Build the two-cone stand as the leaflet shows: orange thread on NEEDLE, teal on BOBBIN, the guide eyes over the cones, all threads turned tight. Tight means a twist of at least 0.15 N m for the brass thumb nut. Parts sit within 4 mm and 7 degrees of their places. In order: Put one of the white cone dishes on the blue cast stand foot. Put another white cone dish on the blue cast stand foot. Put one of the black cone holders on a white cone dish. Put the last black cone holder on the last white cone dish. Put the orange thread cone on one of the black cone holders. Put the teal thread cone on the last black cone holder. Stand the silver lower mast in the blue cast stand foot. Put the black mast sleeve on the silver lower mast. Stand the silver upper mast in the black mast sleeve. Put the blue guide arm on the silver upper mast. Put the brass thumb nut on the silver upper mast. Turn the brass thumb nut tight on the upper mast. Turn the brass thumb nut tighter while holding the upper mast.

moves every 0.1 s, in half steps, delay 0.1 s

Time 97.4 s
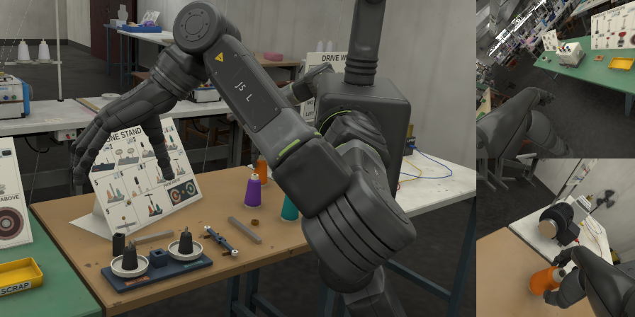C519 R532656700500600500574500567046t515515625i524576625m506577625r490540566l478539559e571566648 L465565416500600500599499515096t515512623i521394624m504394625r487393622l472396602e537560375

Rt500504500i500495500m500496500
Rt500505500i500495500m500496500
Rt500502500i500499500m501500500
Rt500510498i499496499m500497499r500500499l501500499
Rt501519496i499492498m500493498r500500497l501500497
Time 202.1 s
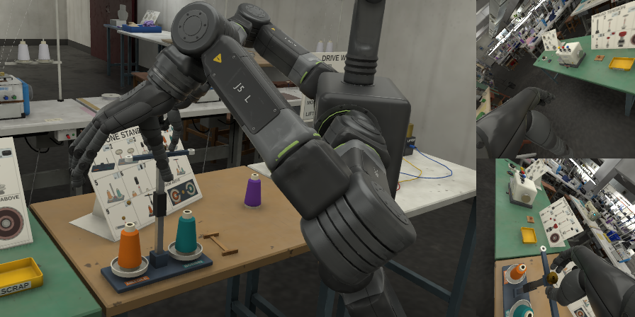C519 R461593537500600500401500513032t515523625i524570626m507571626r490541566l479539560e509526608 L465565415501600501599499515096t515512623i521394624m504394625r487393622l472396602e538560375

Rt500506500i500494500m500494500
Rt500505500i500494500m500494500
Rt500502500i500494500m500494500
Rt500503499i499498499m500499499
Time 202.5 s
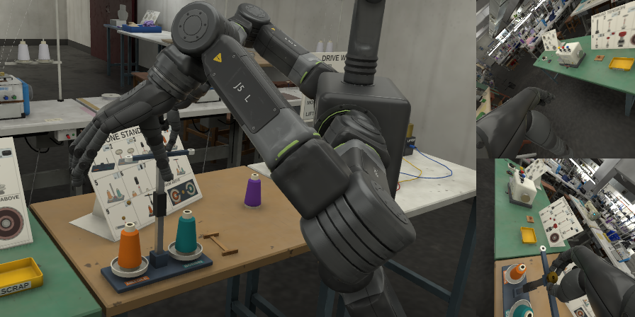C519 R461593537500600500401500513019t515529625i524563626m507563626r490541566l479539560e509526608 L465565415501600501599499515096t515512623i521394624m504394625r487393622l472396602e537560375

Rt501510497i499496498m500497498r500500499l500500499
Rt502518495i498494498m499495497r500500497l500500497
Rt502520494i498491497m499492497l501500497
R500498502500504500500t502518494r500500497
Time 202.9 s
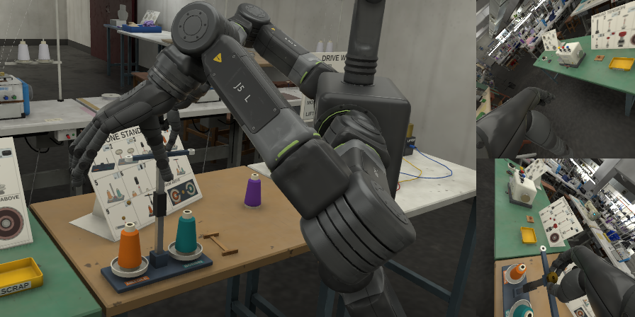C519 R461593537500600500401500513017t515530624i524563626m507562625r490541565l479539559e509526608 L465565415501600501599499515096t515512623i521394624m504394625r487393622l472396602e537560375

R500498502500524500500i499489496m500491496r500500497l501501497
R500498502500550500500i499490497
R500498502500580500500r500500497l500500498
R500498500500602500500m500492497r500501497l500500498e464478404
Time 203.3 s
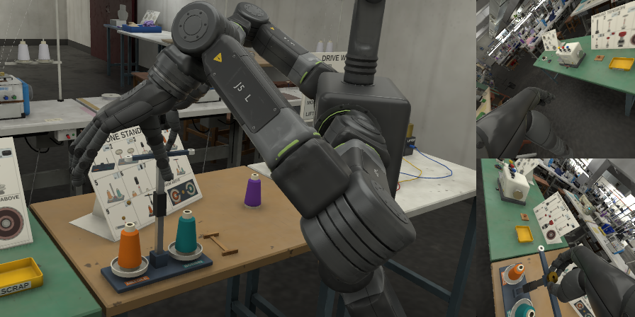C519 R461593537500600500404500527016t514531624i525562625m506562625r490541561l479540555e507524604 L465565415501600500599499515096t515512623i521394624m504394625r487393622l472396602e537560375

R500498500500614500500
R500498502500620500500r500501497l500501498
R503498504500620500500
R503500504500620500500e474512421
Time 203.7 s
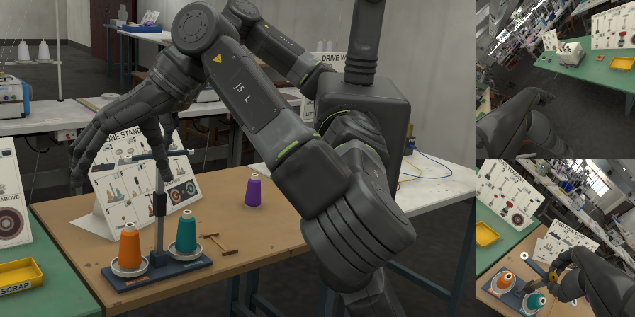C519 R460593537500600500443500582016t514531624i525562626m507562625r490541558l479540553e501522587 L465565415501600501599499515096t515512623i521394624m504394625r487393622l472396602e537560375

R503500504502620500500r500501498l500501499e484502421
R500498502500620500500
R500498502500620500500
R500500502500620500500e482532476
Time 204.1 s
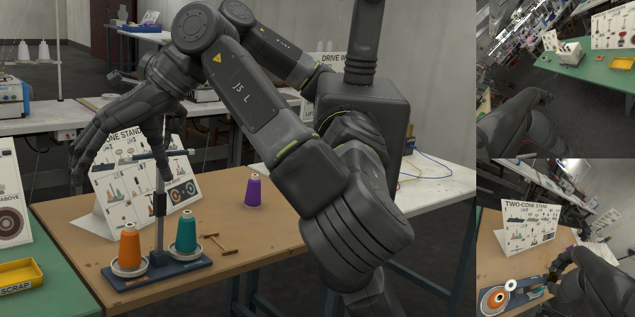C519 R461593537500600501518499598016t514531624i525562626m507562625r490542556l478541551e497524574 L465565415501600500599499515096t515512623i521394624m504394625r487393622l472396602e537560375

R501498504500618500500
R503498504498618500500
R503498504498618500500
R503498504498620500500
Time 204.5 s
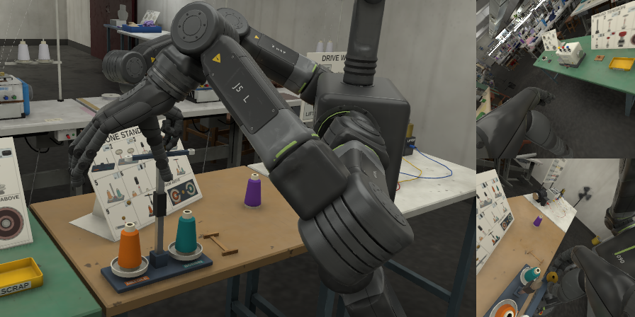C519 R460593537500600501582499558016t514531624i525562626m507562625r490542556l478542551e494529572 L465565415501600501599499515096t515512623i521394624m504394625r487393622l472396602e537560375

R501500504500618500500t504517495i497490497r500501500
R503498504500618500500
R502498502500618500500
R502498502498618502500
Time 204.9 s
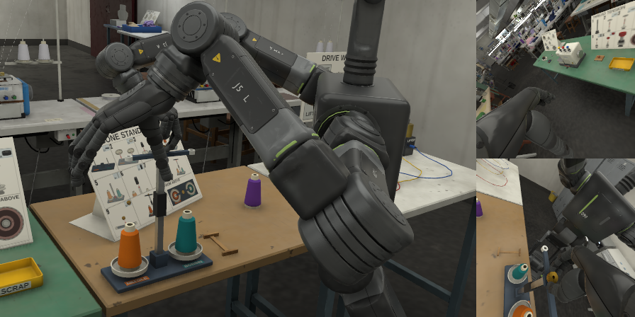C519 R460593537501600501599499484016t515531624i524562626m507562625r490543556l478542551e494532582 L465565415501600501599499515096t515512623i521394624m504394625r487393622l472396602e537560375

R503498504498618502500
R505498503498620502500
R505498503498620502500
R504498501498620502500e570462577
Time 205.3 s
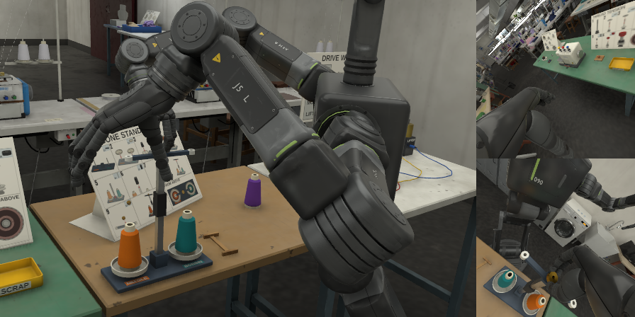C519 R460593537501600501559500420016t516531624i524562626m507561625r490543556l478542551e502527598 L465565415501600501599499515096t515512623i521394624m504394625r487393622l472396602e537560375

R502498502498620502500t501518494e570462564
R504498501498618502500
R504498501498600502500
R504498501500580502500
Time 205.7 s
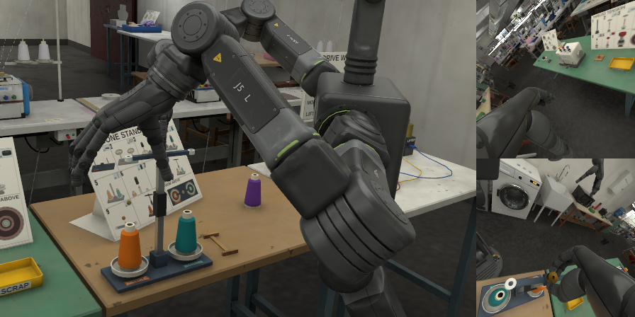C519 R460593537501600500486500401016t515531624i524562626m507561625r490543556l478542551e515519609 L465565415501600501599499515096t515512623i521394624m504394625r487393622l472396602e537560375

R502498500500548502500
R502498502500522502500
hold
hold
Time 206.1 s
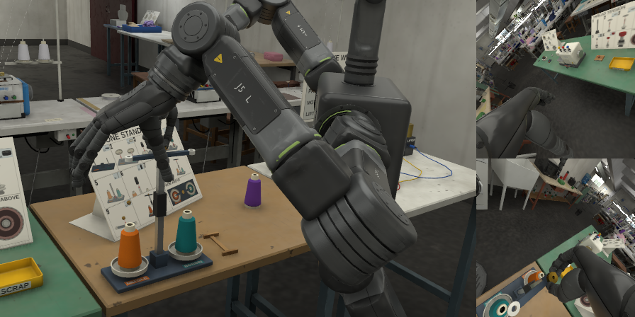C519 R460593537500600499450500413016t515531624i524562626m507562625r490543556l478542551e521508604 L465565415501600501599499515096t515512623i521394624m504394625r487393622l472396602e538560375

hold
hold
hold
R500498498
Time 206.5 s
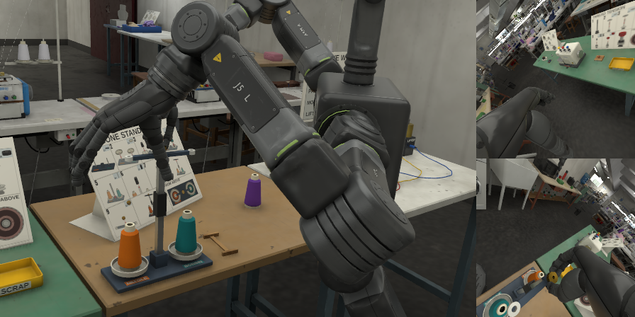C519 R460593537500600499450499413016t515531624i524562626m507562625r490543556l478542551e522508604 L465565415501600500599499515096t515512623i521394624m504394625r487393622l472396602e537560375

hold
hold
hold
Rt501513496i499492498m499494498
Rt500505499i500497499m500498499
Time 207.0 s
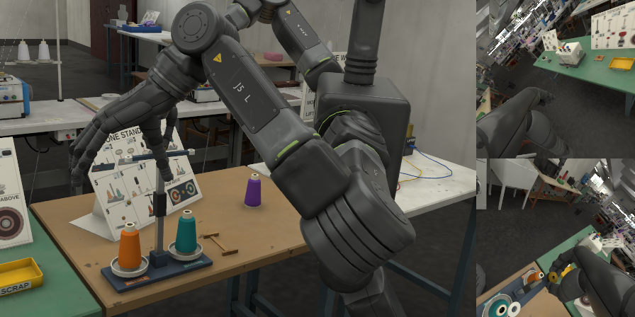C519 R460593537500600499450500413016t515531624i524562626m507562625r490543556l478542551e521508604 L465565415501600501599499515096t515512623i521394624m504394625r487393622l472396602e537560375

Rt500499500i500501500m500501500
Rt500499500
R502500502t500499500i499502500m500502500
Rt500498500i500502500m500502500
Rt500495500i500506500m500506500r500499501l500499501
Rt500493500i500507500m500507500r500500503l500500503
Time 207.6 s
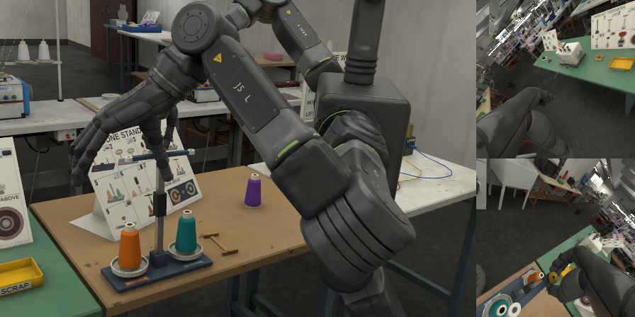C519 R460594537500600499450500413021t515528625i523565626m506564625r490543556l478542551e521508604 L465565415501600501599499515096t515512623i521394624m504394625r487393622l472396602e537560375

Rt500496500i500505500r500498506l500499503
Rr500499503l501498506
Rr500497504
Rr500498504l500500503
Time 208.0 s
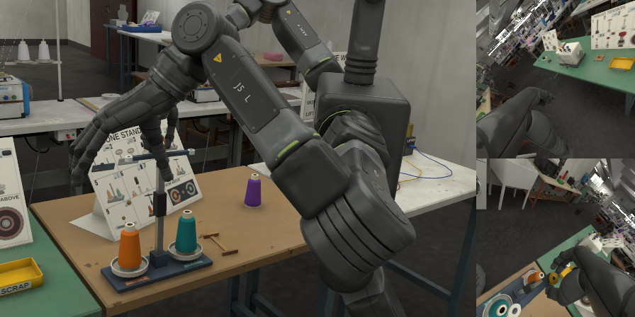C519 R460594537500600499450500413033t515523625i524571626m506571625r490541561l478540555e521508604 L465565415501600501599499515096t515512623i521394624m504394625r487393622l472396602e537560375

Rl500500502
hold
R500498502500496500500r500501501
R500498502500474500500r500501501
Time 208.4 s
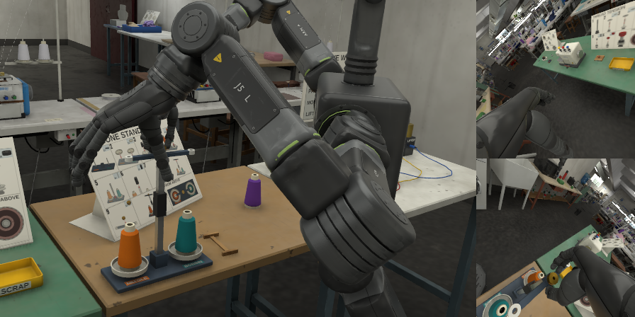C519 R460594537500600499450500413033t515523625i524571626m506571625r490539565l478539559e521508604 L465565415501600501599499515096t515512623i521394624m504394625r487393622l472396602e537560375

R500498502500448500500
R501500504500414500500
R499500504500392500500
R499500504500378500500
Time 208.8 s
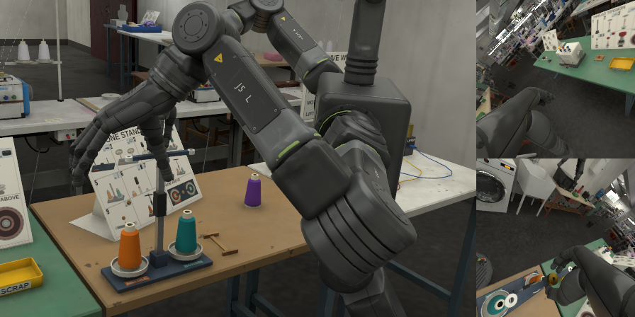C519 R461593536500600500478500403033t515523625i524571626m506571625r490540566l478539559e516517609 L465565415500600501599499515096t515512623i521394624m504394625r487393622l472396602e537560375

R500500500500374498500
R502500500500372498500
R502500500500372498500
R504498499500374500500
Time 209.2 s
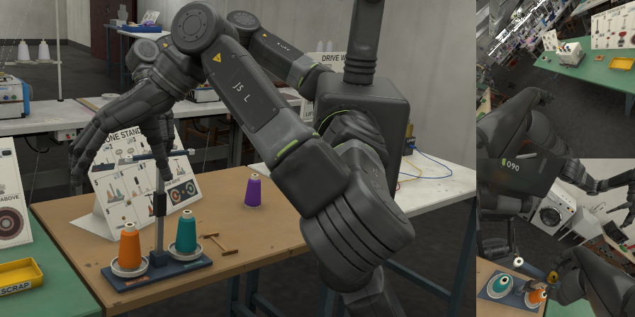C519 R460594537500600500555500416033t515523625i524571626m506571625r490540566l478539559e502532603 L465565415501600500599499515096t515512623i521394624m504394625r487393622l472396602e538560375

R504498499502374500500
R504498501502374500500e465510400
R502498502502372500500
R502498500502374502500e489486423
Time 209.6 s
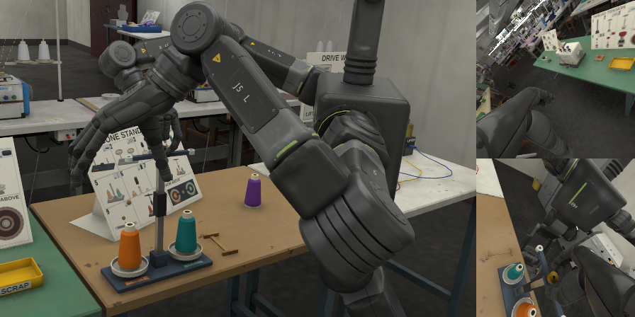C519 R460594537500600499599499483033t515523625i524571626m506571625r490540566l478539559e493537585 L465565415501600500599499515096t515512623i521394624m504394625r487393622l472396602e537560375

R504498499502374502500e501470435
R504498499502372502500e512450446
R504498501502372502500e521442463
R502496502502374502500
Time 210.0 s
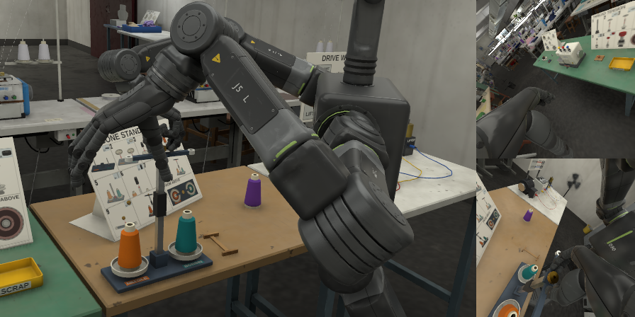C519 R460594537500600499580500560033t515523625i524571626m506571625r490540566l478539559e493533574 L465565415501600501599499515096t515512623i521394624m504394625r487393622l472396602e537560375

R503498504502374500500
R503498504502374500500e522464527
R502498502500374500500
R502498502500376500500
